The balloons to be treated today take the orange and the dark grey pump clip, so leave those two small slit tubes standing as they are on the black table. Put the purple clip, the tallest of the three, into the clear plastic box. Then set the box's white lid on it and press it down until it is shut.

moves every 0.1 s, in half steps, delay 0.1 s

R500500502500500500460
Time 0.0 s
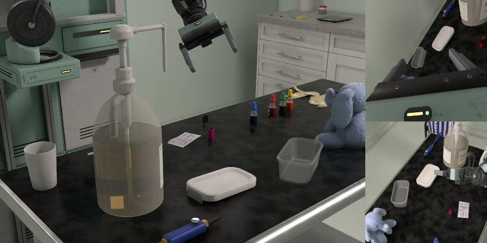C521 R520574559529556423409542497110e456472586

R497518512501494504460
R496546528501486513460
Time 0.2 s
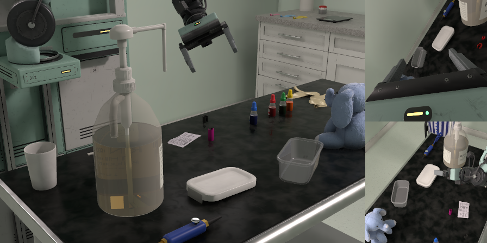C521 R520574559529556423409542497110e456472586

R493574543502480521500
R492592554503474525500
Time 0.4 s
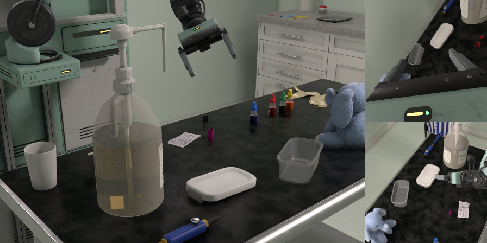C521 R519580562530558425408537492095e457474587

R493600560502472527460
R491604561500470529500
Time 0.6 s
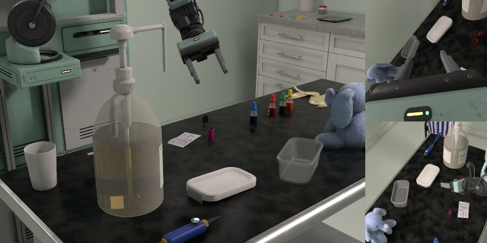C521 R518590568532562428406529483055e462478590

R491604561500470529500
R491602559498470526500
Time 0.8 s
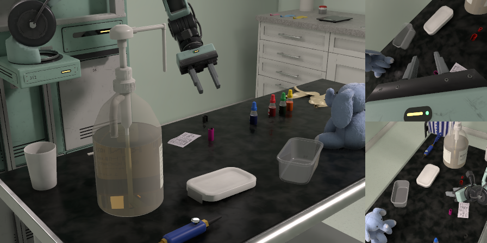C521 R518601574532565431405519473040e467484593

R492596556496472526500
R491588551497474524500
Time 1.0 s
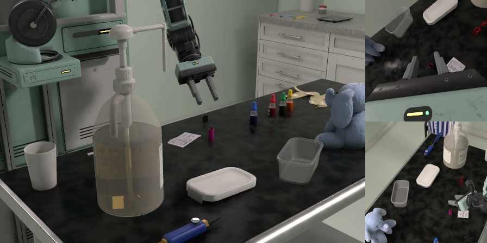C521 R517611580533567434407510464040e472491597

R494564538498482518500
R496530520
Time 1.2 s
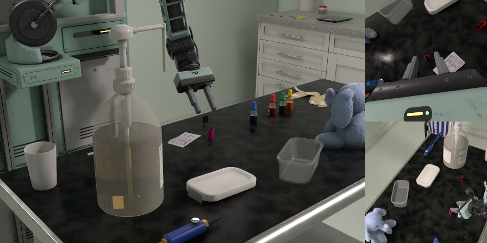C521 R516620585533569436410502456040e475498601

hold
hold
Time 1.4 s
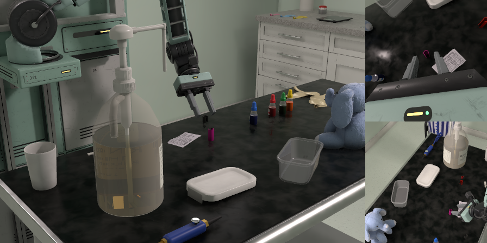C521 R516622586533569436411500454040e477501602

hold
hold
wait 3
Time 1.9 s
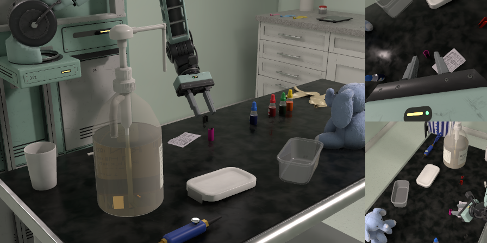C521 R516622586533570436411500454040e477501602

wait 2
R505520489500498500500
R511540478
R515552470
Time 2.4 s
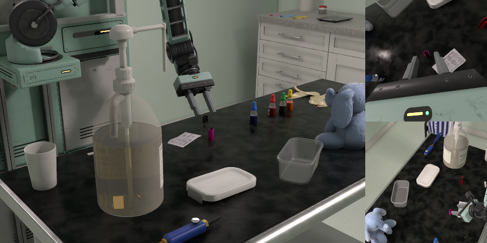C521 R516623586533570436411500454040e477502602

R516548473
R511540476
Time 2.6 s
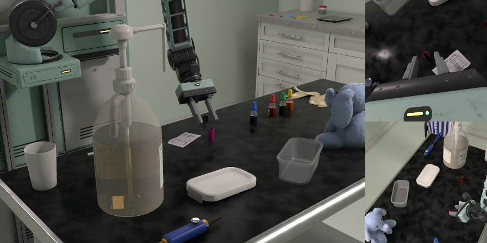C521 R518628583533570436411500454040e480506602

R508528483
R504514493
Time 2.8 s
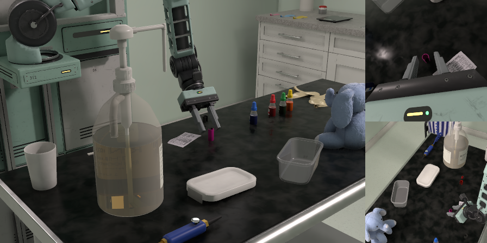C521 R519633580533570436411500454040e482510601

hold
hold
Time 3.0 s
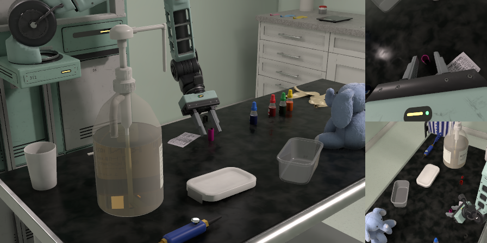C521 R520635579533570436411500454040e483512601

hold
R498498502500500498471
hold
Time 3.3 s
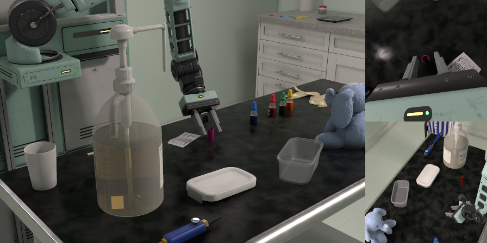C521 R520635579533570436411500454040e483512601

hold
hold
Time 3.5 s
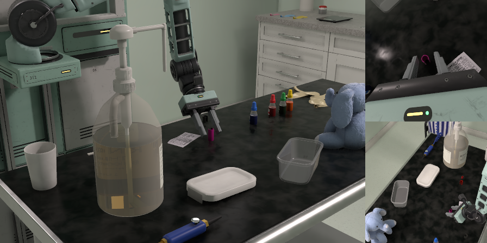C521 R520635579534570437411501454035e483512601

hold
hold
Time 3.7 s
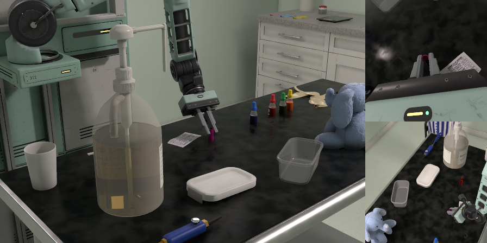C521 R520635579534570437411501454015e483512601

R502482498500498500500
R505450497500496500494
R516424485502492500500
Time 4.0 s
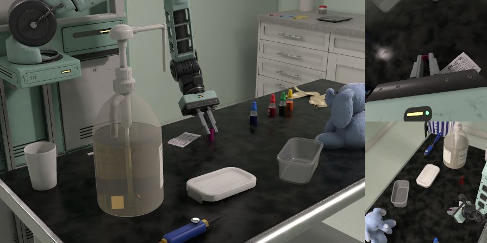C521 R520634579534570437412500453015e482511601

R534418468502484502500
R555432446503478503500
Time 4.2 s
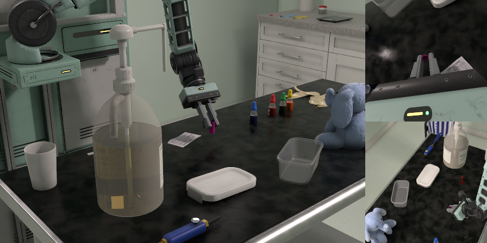C521 R521627578536570438413501451015e480504599

R572456432503476503500
R580478423503478503500
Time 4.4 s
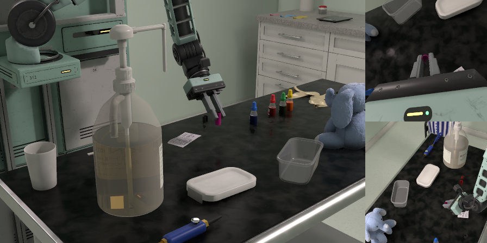C521 R527619573539571442417500444015e478497593

R583490420503478503500
R583494420504478501500
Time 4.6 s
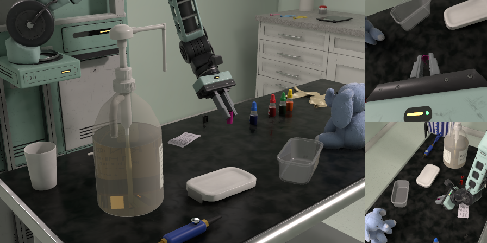C521 R535617565543572445421500438015e478496587

R581494421502480500500
R583494422502480502500
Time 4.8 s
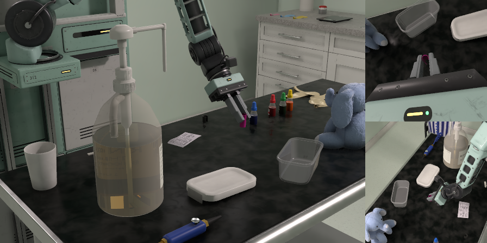C521 R543616557546573450426500432015e480496581

R583494422503478503500
R583492422504478501500
